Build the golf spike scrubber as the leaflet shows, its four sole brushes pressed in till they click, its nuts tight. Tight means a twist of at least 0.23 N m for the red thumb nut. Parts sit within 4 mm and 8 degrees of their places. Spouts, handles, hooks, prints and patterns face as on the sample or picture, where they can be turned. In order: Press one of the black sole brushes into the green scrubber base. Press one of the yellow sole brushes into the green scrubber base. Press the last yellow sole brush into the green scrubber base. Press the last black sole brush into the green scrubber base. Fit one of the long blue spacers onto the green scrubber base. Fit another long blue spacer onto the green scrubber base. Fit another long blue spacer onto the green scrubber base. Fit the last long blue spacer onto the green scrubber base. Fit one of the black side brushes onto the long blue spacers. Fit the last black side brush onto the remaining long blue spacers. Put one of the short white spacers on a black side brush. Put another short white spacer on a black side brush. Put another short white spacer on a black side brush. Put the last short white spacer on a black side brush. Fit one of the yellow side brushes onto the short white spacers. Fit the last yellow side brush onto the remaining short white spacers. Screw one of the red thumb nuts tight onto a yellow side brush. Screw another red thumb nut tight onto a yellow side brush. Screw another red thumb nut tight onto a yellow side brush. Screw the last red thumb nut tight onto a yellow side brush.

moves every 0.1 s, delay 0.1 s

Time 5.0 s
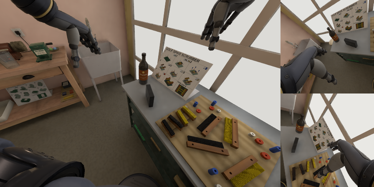C544 R554524340500600500529500596096t515488623i521606624m504606625r487607622l472604602e597495255 L450537336500600500471500404096t515512623i521394624m504394625r487393622l472396602e377513273 E517544

hold
hold
hold
E498500
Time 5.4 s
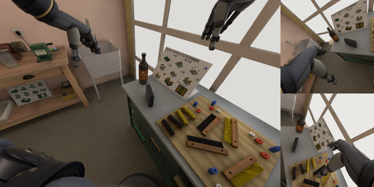C544 R554524340500600500529500596096t515488623i521606624m504606625r487607622l472604602e597495255 L450536337500600500471500404096t515512623i521394624m504394625r487393622l472396602e377513274 E517544

E483500
E456500
E423501
E392501
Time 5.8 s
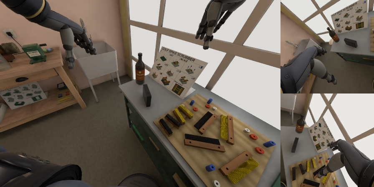C544 R547524343500600500523500597096t515488623i521606624m504606625r487607622l472604602e596495261 L443536333500600500478500403096t515512623i521394624m504394625r487393622l472396602e374513266 E513544

E368501
E355501
E353502
E363502
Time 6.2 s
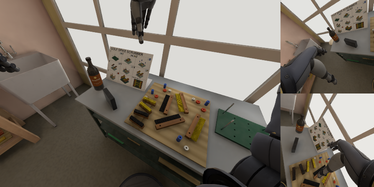C544 R485524353500600500471500596096t515488623i521606624m504606625r487607622l472604602e568495306 L400536293500600500529500404096t515512623i521394624m504394625r487393622l472396602e373513200 E483544

E383501
E413501
E448500
hold
